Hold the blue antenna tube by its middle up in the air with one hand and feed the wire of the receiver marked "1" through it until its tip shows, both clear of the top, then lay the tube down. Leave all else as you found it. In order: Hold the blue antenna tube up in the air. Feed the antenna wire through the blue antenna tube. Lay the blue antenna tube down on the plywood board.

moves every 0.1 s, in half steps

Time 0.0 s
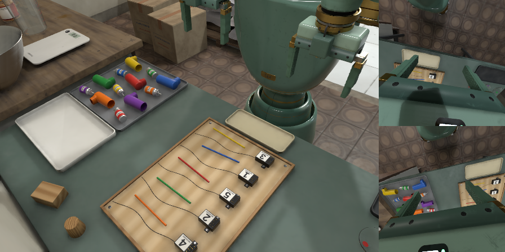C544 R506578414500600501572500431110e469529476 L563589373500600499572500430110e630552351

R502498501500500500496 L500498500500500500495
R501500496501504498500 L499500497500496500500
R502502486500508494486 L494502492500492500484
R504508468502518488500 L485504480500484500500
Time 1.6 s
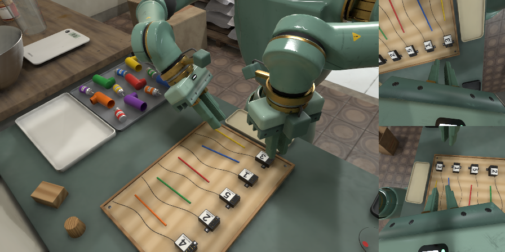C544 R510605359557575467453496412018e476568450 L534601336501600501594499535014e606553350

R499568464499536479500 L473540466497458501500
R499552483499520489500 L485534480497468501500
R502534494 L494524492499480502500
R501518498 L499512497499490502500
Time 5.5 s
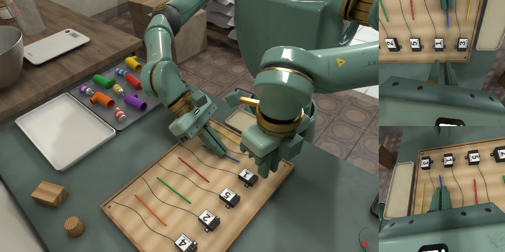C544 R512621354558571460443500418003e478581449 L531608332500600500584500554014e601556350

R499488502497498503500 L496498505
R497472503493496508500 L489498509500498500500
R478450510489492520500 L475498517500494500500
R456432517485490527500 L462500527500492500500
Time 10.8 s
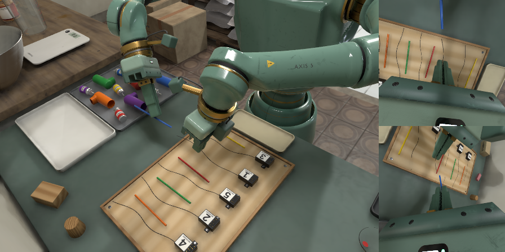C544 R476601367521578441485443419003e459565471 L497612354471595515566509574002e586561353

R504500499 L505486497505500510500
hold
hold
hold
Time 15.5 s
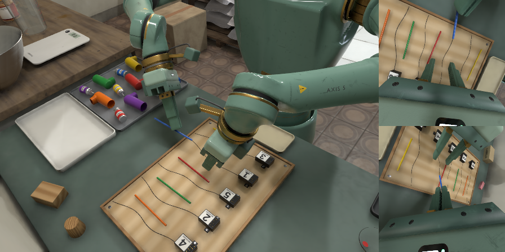C544 R486606361521578441485443419003e463567464 L504614346469593522558500581034e592565351

L493514508509498511479
L493518508510498516500
L493514508510498516500
L496508505
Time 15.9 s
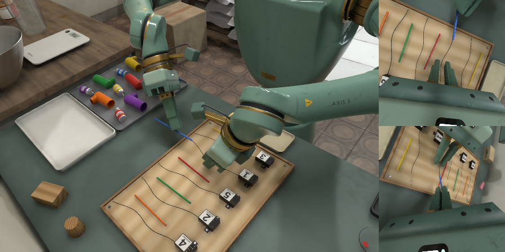C544 R486606361521578441485443419003e463567464 L503618348460588528557500582013e595570350

L499502502
hold
L501498503500500500487
hold
L500498500
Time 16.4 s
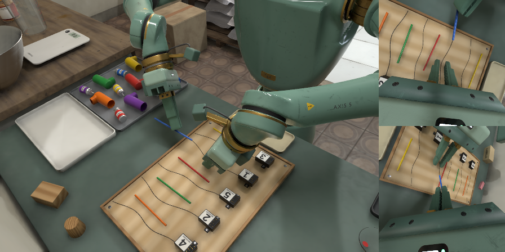C544 R486606361521578441485443419003e463567464 L503618348459587528557500582013e596570349

hold
hold
hold
hold
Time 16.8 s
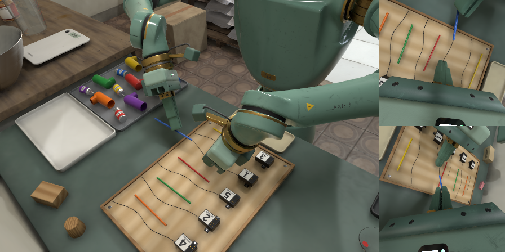C544 R486606361521578441485443419003e463567464 L502618348459587528557500582000e595570349

hold
R502496501 L502498501
R504488499503504505500 L506492502501500503500
R509480499505510510500 L508484501
R516478497506512513500 L513478500501500503500
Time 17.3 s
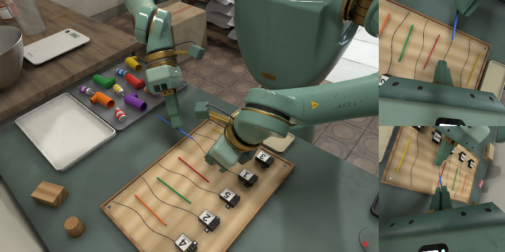C544 R488603360515580442484444419003e464564463 L503616348458586529557500582000e597570349

R516478495508512513500 L513476500501500503500
R520480492508512513500 L511478499503500503500
R523486488506510513500 L511480499
R525496487505508510500 L508486501
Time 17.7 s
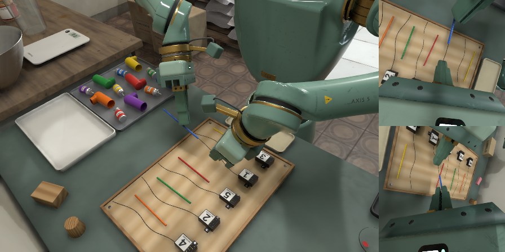C544 R492600358503584446483447417003e469557458 L506612348457585530557500582000e600568349

R525504487503506505500 L504490501
R524508485 L502496501
R521512486
R516510490
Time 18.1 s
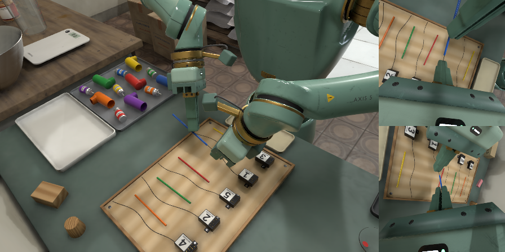C544 R496602355501585447482448417003e474556453 L506611348457585530557500582000e600568348

R513508494 L500498500499500502515
hold
L501498503
hold
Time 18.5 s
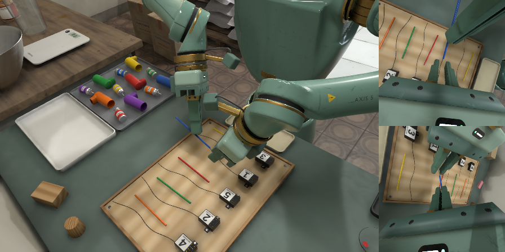C544 R497603354501584446482447417003e475557452 L506611348456585530557500582015e601568348

L502500501500500500513
L508504496502500501500
L515508492503500503500
L521510488504500506500
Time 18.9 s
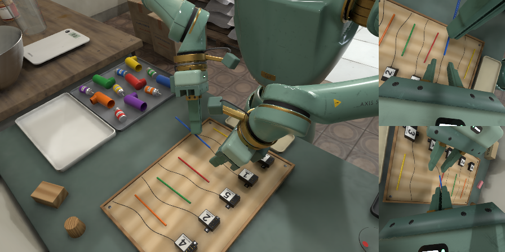C544 R497603354501584446482447417003e475557452 L508613346455584531557500582028e602569348

L524514485504500508500
R502498501 L523512487504500506500
L520510490503500503500
L511504493501500503500
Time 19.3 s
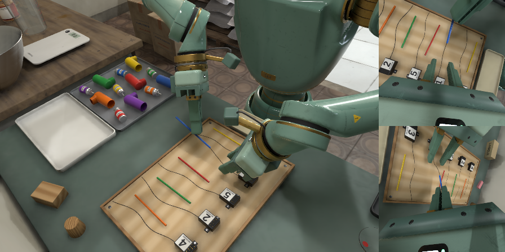C544 R498603354501584446482447417003e475557452 L512615343452581534557500582028e607572348

hold
hold
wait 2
L496506505503500505489
L493514508506500508485
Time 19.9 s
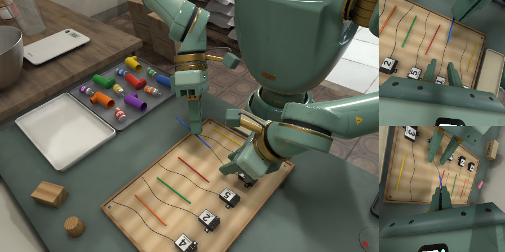C544 R498603354501584446482447417003e475557452 L512616343451580534557500582017e608573348

L493516508506500508500
L491514508505500510500
hold
L499502502
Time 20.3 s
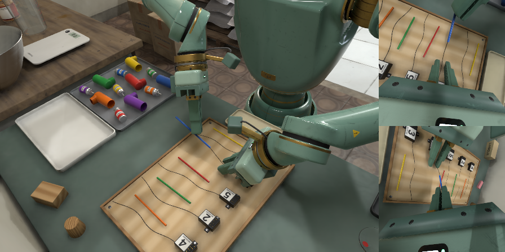C544 R498603354501584446482447417003e475557452 L510619345446576537557500582013e609577348

hold
L501500503500500500487
hold
hold
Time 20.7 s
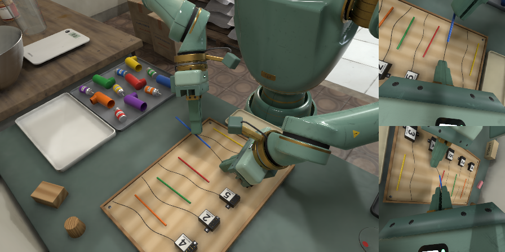C544 R498603354501584446482447417003e475557452 L510619345446576537557500582000e609577348

L500498500
hold
R499500502501500503500 L502496501499500497500
R499500502503500505500 L502496501497500495500
R501500503504500506500 L502496501496500494500
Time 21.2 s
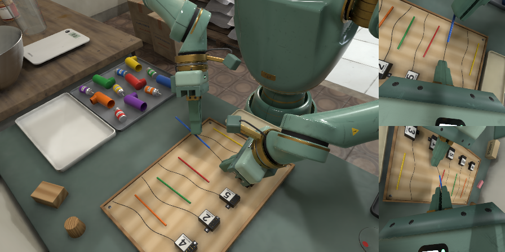C544 R497603354499585448483448416003e475557452 L511619345448577536557500582000e608576348

R504502501504500506500 L503496499496500494500
R507506498503500505500 L504496499496500494500
R510508495503500505500 L503496499496500494500
R513512492 L502496501497500495500
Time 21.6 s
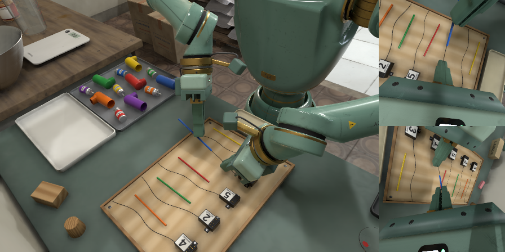C544 R499605353496586450485450415003e478556450 L511618344451580534557500582000e607574348

R516512490 L502496501
R518514491
R518514491
R513510492
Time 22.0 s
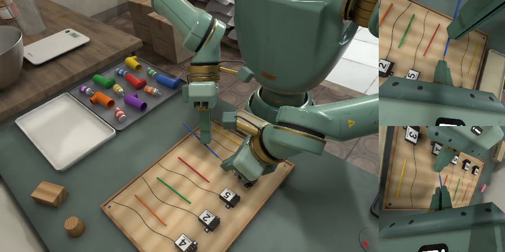C544 R502608351496586450485450415003e481558447 L511618344452581534557500582000e607574348

R510508495
R507504498
hold
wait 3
L502498501500500500515
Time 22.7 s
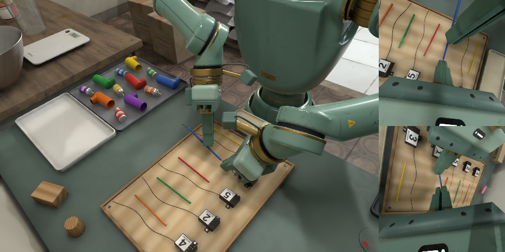C544 R503609350496586450485450415003e482558446 L511618344451581534557500582000e607574348

hold
hold
hold
L503494499498500499506
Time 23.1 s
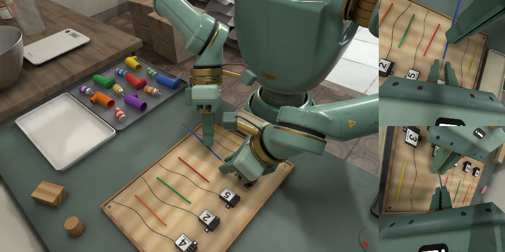C544 R503609350496586450485450415003e482558446 L511618344452581534557500582015e607574348

L508486494497500497500
R499500502502502494500 L520472492496500494517
R497504503503504484500 L530456487494500492500
R494512504507508466500 L537448485493500489518
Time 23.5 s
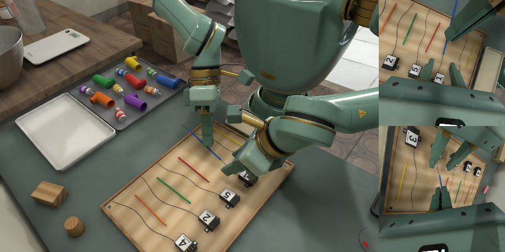C544 R503610351500587451481452414003e481560446 L515612342454583531557500582038e609570347

R491520508512512449500 L540446488494500487500
R491526508514514437500 L544446489494500487504
R491528508514516433500 L544448489494500487500
R492530506514518433500 L538456493493500489500
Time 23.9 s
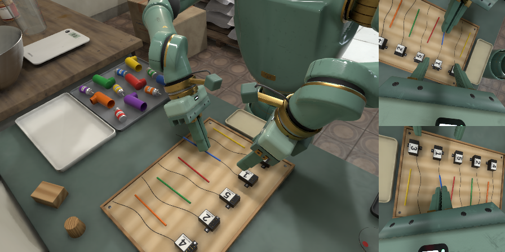C544 R501615352532585458456474414003e479570447 L524601339462588526556500583060e613563348

R492530504514516433500 L528468497494502492500
R495528503511512447500 L519480500497502495500
R499520502506508470500
R501512503 L502496501
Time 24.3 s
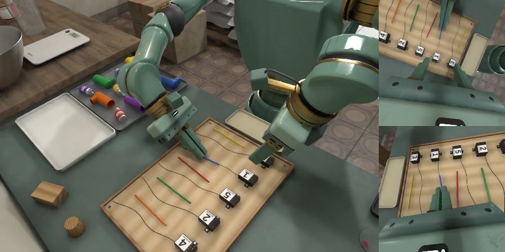C544 R500620352558570459443500418003e481580446 L528597338465591524557500582060e615560348

R499508502
hold
hold
hold
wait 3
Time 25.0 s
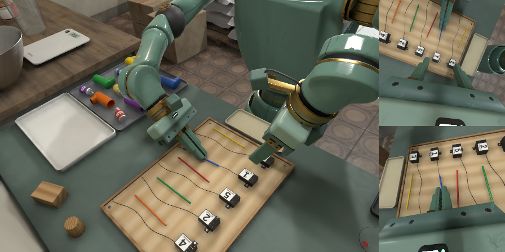C544 R500621352558570459443500418003e481580446 L528597338465591524557500582060e615560348

R502500501500500500510
R502500501500500500509
hold
hold
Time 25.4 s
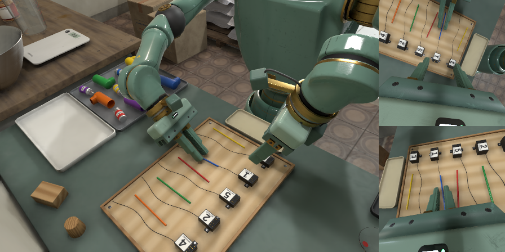C544 R500621352558570459442500418012e481580446 L528597338465591524557500582060e615560348

R499494502
R494484506
R487466513500500500513
R478450522
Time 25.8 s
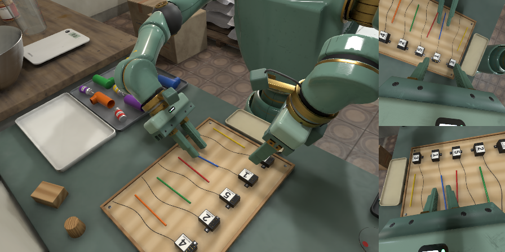C544 R498617354558570459442500418025e479579447 L528597338465591524557500582060e615560348

R474442529500500500539
R469444536
R468448540
R467452544
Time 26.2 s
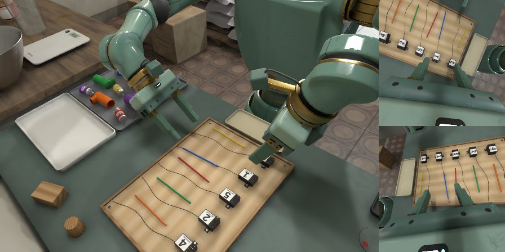C544 R491606362558571459442500418060e471574455 L528597338465591524557500582060e615560348

R472458539
R479470531
R489484520
hold
